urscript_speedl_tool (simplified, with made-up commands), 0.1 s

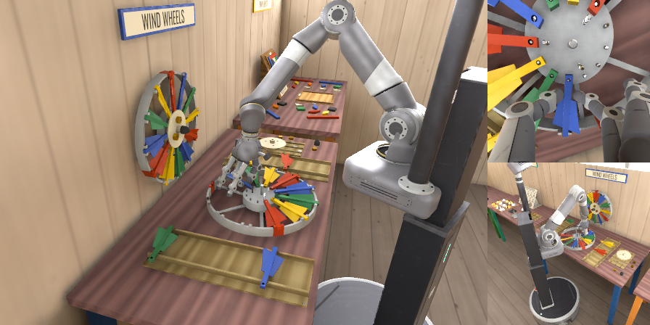R 21 656 1127, -6 100 -2, -72 -6 -69, 17, tips 0 -22 175, 30 105 172, 0 18 177, -30 103 172. Base. Camera 1520, 1 46 89, 100 -2 0

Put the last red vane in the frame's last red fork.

speedl(in_tool([0.000, 0.000, 0.000, 0.00, 0.00, 0.00]), a=5)
rq_move(224)
set_thumb([0.000, 0.000, 0.000])
set_index([0.000, 0.030, -0.025])
set_middle([0.000, 0.000, 0.000])
set_ring([0.000, 0.037, -0.031])
set_base([0.000, 0.000, 0.00])
